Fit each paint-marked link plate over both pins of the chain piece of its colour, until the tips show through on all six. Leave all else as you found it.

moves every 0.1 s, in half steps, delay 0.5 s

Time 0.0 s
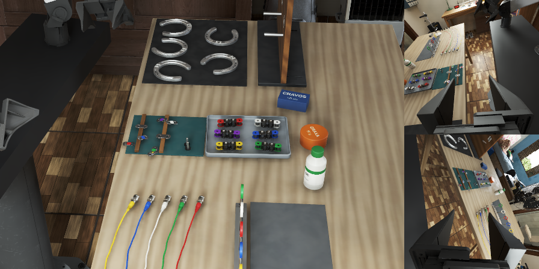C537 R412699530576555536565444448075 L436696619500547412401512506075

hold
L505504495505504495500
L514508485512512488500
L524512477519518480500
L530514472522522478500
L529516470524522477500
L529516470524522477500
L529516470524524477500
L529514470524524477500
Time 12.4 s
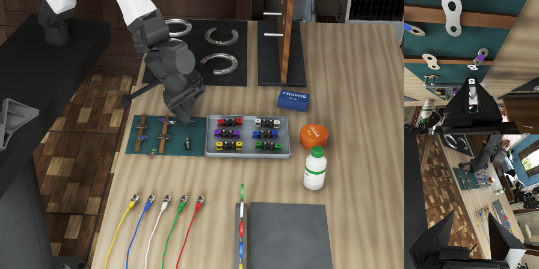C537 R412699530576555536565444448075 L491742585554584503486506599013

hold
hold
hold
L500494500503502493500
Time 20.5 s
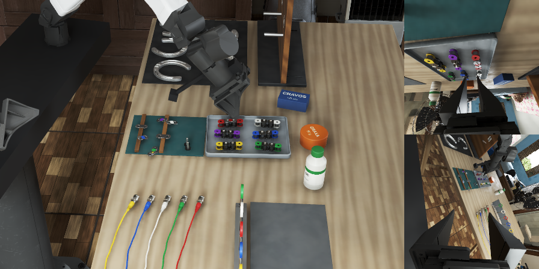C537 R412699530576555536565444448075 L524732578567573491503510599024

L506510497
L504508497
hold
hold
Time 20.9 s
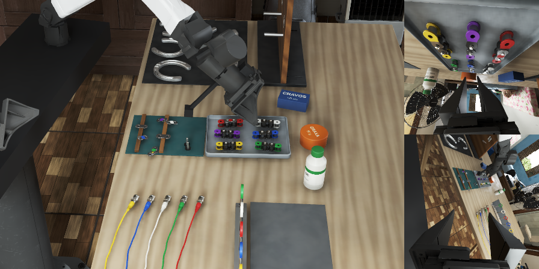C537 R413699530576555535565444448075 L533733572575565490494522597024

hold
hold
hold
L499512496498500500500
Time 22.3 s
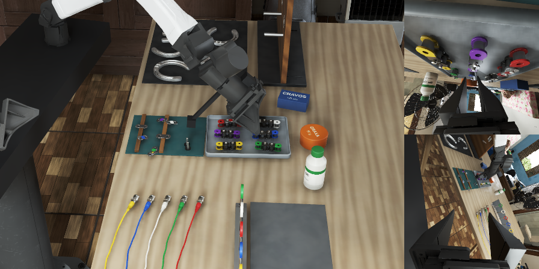C537 R412699530576555536565444448075 L534739571575565489494524597024

hold
hold
L498508500500500502495
L498508500500500502495
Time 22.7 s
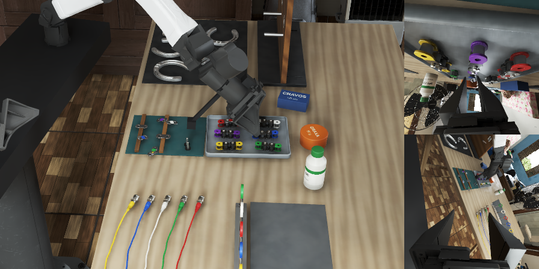C537 R412699530576555536565444448075 L534739571576565489494524597024

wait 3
L492506510502510500500
L485504521502518500500
L478504526502520502500
L480506526502518502500
L485504521504514501500
L489504518504510501500
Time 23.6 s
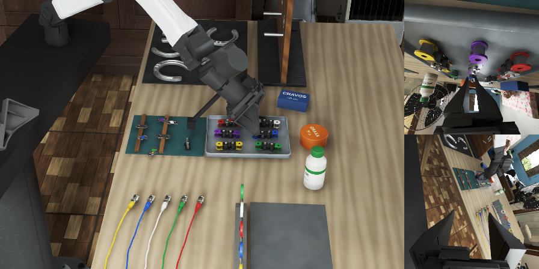C537 R412699530576555536565444448075 L534739571576565489494524597013

L491504516
L492504514502504502500
hold
hold
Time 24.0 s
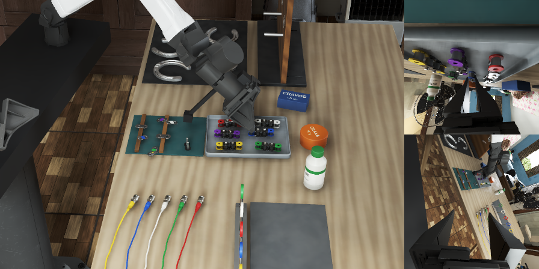C537 R412699530576555536565444448075 L532739574575563479507524597013

hold
L497504507500500502510
L497502507500500502507
hold
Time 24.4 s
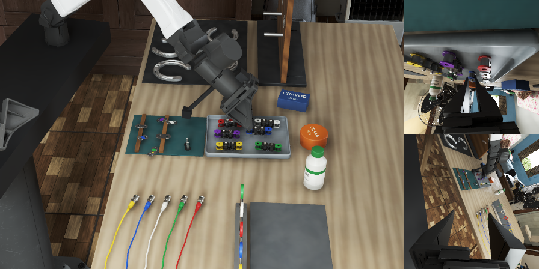C537 R413699530576555535565444448075 L531739576574563477510523597013

hold
L500492500
L503474491
L510460474500502498503
L518454444499504496500
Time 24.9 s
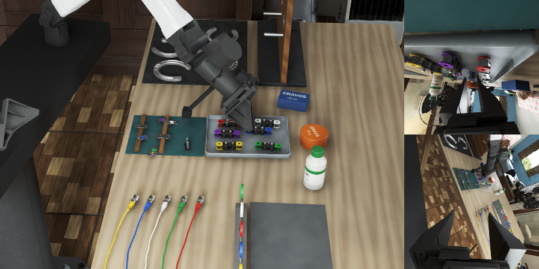C537 R412699530576555536565444448075 L531739576574564477510523597023

L521464425499506494500
L516490428499506494500
L505516450
L501530473502502502500
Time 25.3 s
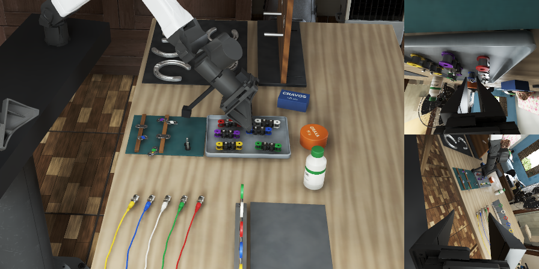C537 R412699530576555536565444448075 L530739576573565477510522597020

L498528488502502502500
L499520494
hold
hold
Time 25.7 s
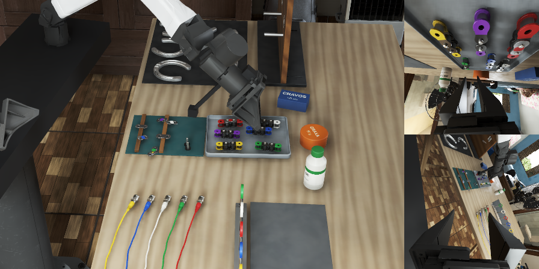C537 R412699530576555536565444448075 L534731564575561474514523596023

L499502496
hold
hold
hold
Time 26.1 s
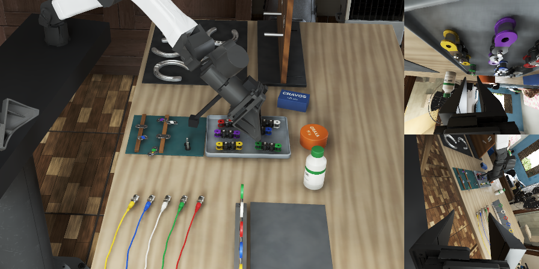C537 R412699530576555536565444448075 L534735560574562474516523596023

L500512500
L500520502
L496522499
L496522499
L498520502
L496520501
L498516502
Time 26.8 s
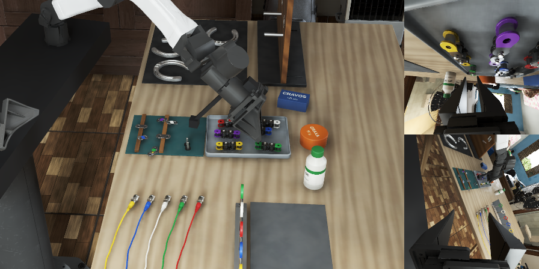C537 R412699530576555536565444448075 L535736561574561474515523596023

hold
hold
L500508500500500500486
hold
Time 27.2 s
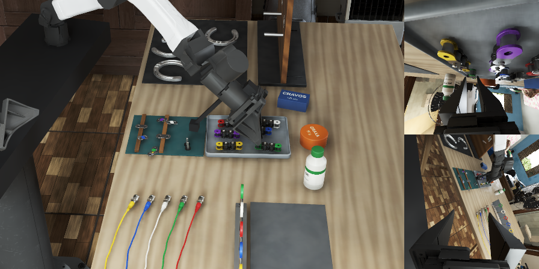C537 R412699530576555536565444448075 L535738560575561473516523596023

hold
hold
L498510500502500502495
hold
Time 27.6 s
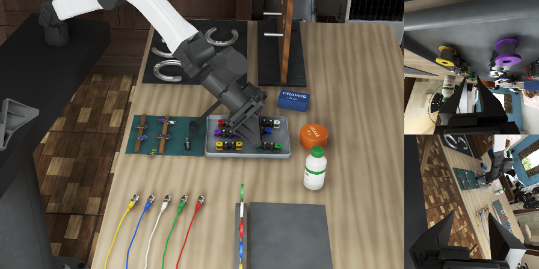C537 R412699530576555536565444448075 L535739560574561474515523596023

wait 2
L490506514500510500500
L480504526500518500500
L471504532502522502500
L475504533502518502500
L481504528502514502500
L485502521502510502500
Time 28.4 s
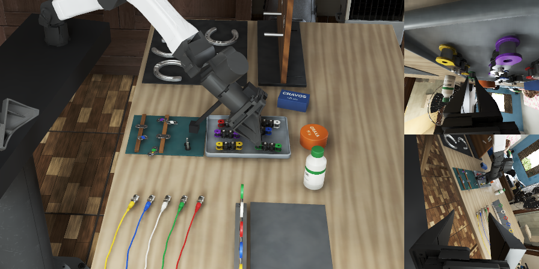C537 R412699530576555536565444448075 L535739560574561474515523596013

L490504514502506502500
L496504511
L497504509
hold
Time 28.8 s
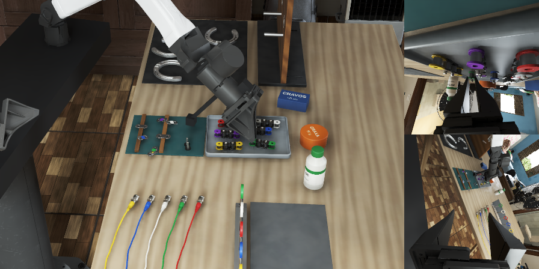C537 R412699530576555536565444448075 L531739565571560464528523593013

hold
L497504509502500502510
L497502509502500502507
hold
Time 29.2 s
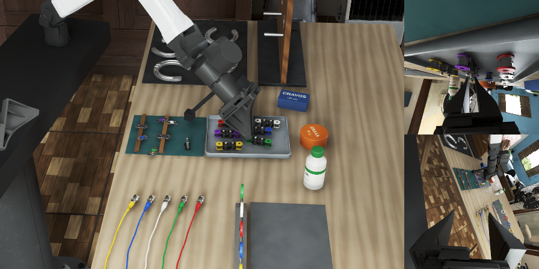C537 R412699530576555535565444448075 L530739567570560461532523592013

hold
L497488507
L489470508502502500500
L470454515504502497500
L445446524508502497500
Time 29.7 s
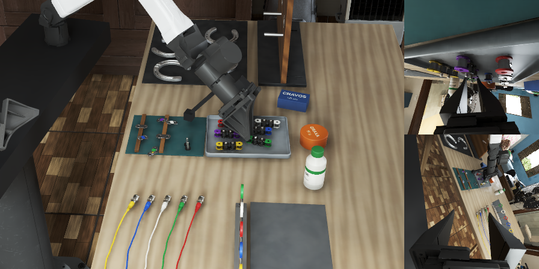C537 R412699530576555536565444448075 L529739567569561461532522592020

L416452529513502496500
L397464529515504493500
L386478533515504493500
L385490541515504493500
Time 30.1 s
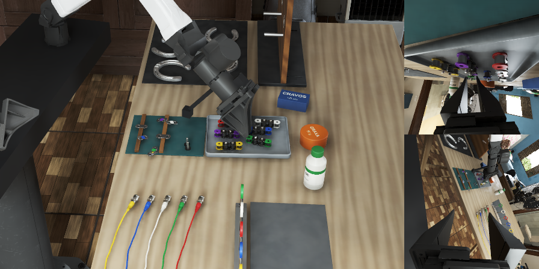C537 R412699530576555536565444448075 L527737568569561461533522592020

L386500547517502493500
L386508547517502493500
L394518541515504493500
L403526538513504494500
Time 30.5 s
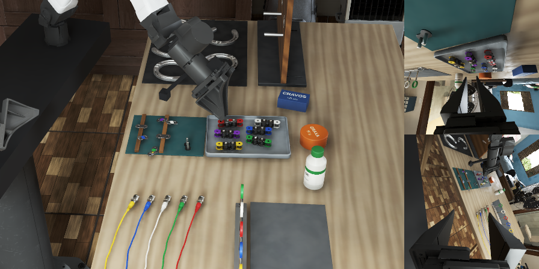C537 R412699530576555536565444448075 L511728573570562465535513593020

L424532530511502494500
L445534524507500495500
L468532514503500495500
L483526509
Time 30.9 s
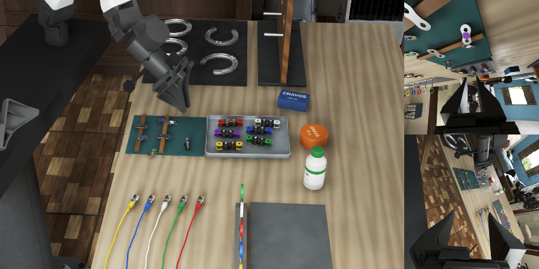C537 R412699530576555536565444448075 L488729581572563470537501593020

L493522505
L497516505502500500500
L498512502
hold
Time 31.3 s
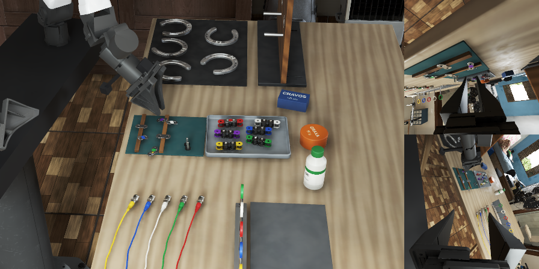C537 R412699530576555536565444448075 L474736586573563473539494592020

hold
hold
hold
hold
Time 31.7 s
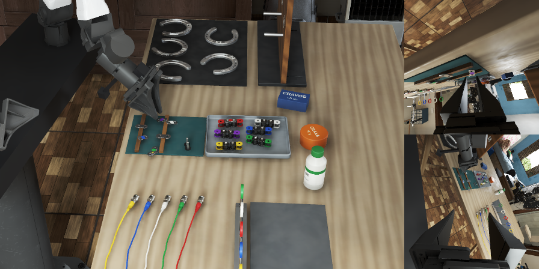C537 R412699530576555536565444448075 L473739587574562473539493592020

L503508506502500498500
L505514507504500497500
L503516506
L503516506
L499514506
L497514507
L497514507
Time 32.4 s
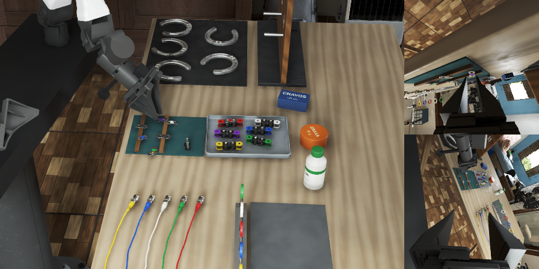C537 R412699530576555536565444448075 L473740587574562474539493592020

hold
hold
L497514509503498504490
hold
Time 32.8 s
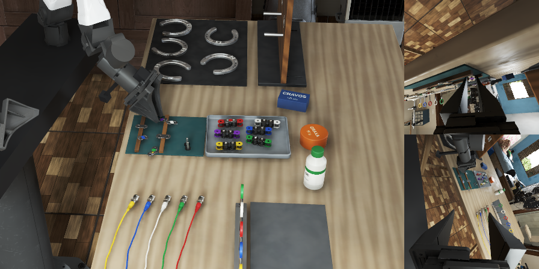C537 R412699530576555536565444448075 L474742588574561474539492592020

hold
L497514507504500501500
L497514507504500501496
hold
hold
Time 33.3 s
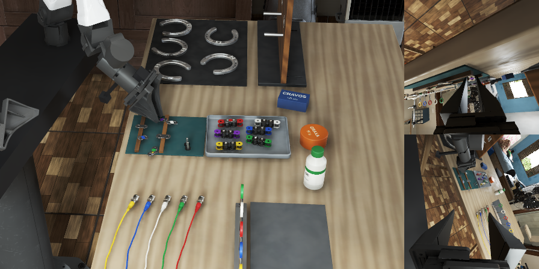C537 R412699530576555535565444448075 L474742588575561473539493592014

L496512509
hold
hold
L501496506505498505500
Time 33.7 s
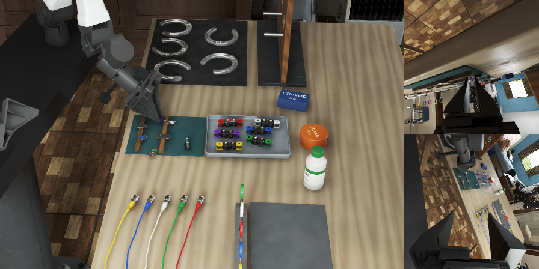C537 R412699530576555536565444448075 L474742587575560473539493592013

L510478500505496507500
L532458486504492511500
L556444474502488514500
L579442465503484516500
L591454463503482518500
L599470462504480522500
L598484466506480523500
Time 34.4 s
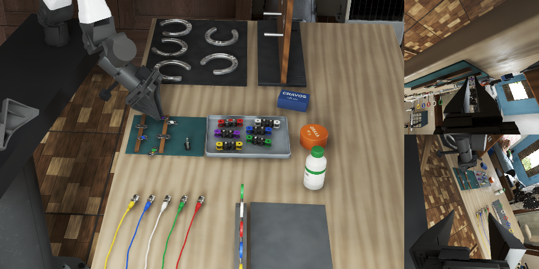C537 R412699530576555536565444448075 L475740588573563476537491592013

L590496472506482521500
L577506476506484519500
L558514483505486515500
L546518486502490514500
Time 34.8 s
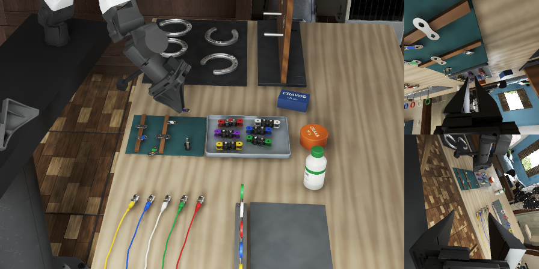C537 R412699530576555536565444448075 L491730581568572485528493596013

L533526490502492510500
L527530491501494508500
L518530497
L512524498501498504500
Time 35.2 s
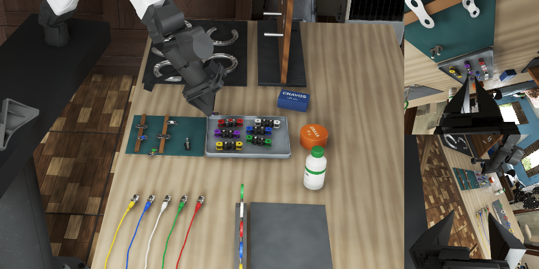C537 R412699530576555535565444448075 L507729575559580494518494598013

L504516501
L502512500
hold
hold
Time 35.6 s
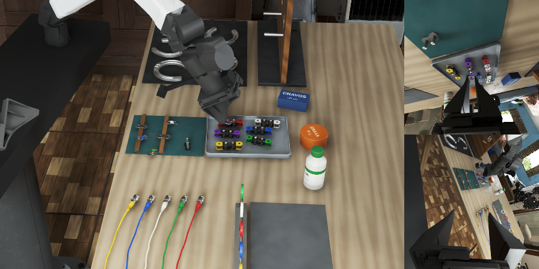C537 R412699530576555536565444448075 L514733572555583498514494599013

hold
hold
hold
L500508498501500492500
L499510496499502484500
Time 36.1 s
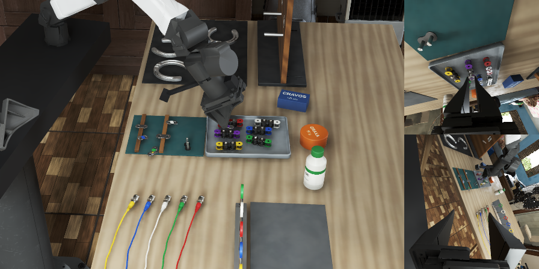C537 R412699530576555536565444448075 L515735572554584498514493599013

L496508501498502480500
L492500499498504480500
L494500499
L496506501
L498510500
L496510503500500500500
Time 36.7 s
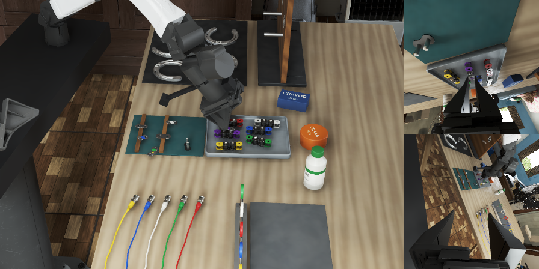C537 R412699530576555536565444448075 L515737572560580498514493599013

L496510503
L492512501
L490516502
L493520507
